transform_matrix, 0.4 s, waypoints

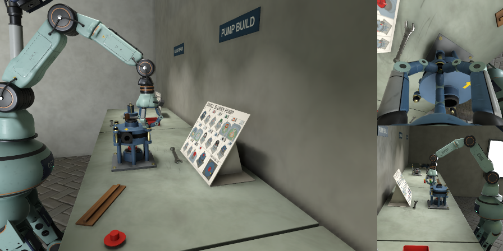R 518 -99 1027, 1 1 -100, -100 -3 -1, 12, tips 0 -14 132, 12 7 131, -13 7 132. Base. Camera 412 -1108 1258, 27 94 -22, 96 -27 1
matrix: 0.026 -1.000 0.007 0.518 -1.000 -0.026 0.006 -0.099 -0.006 -0.007 -1.000 1.027; gripper: 0.012; thumb: 0.000 -0.014 0.132; index: 0.012 0.007 0.131; middle: -0.013 0.007 0.132
base: 0.000 0.000 0.000

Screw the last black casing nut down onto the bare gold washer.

matrix: 0.293 -0.956 0.005 0.519 -0.956 -0.293 0.008 -0.099 -0.006 -0.007 -1.000 1.027; gripper: 0.021; thumb: 0.000 -0.019 0.132; index: 0.016 0.009 0.132; middle: -0.017 0.009 0.132
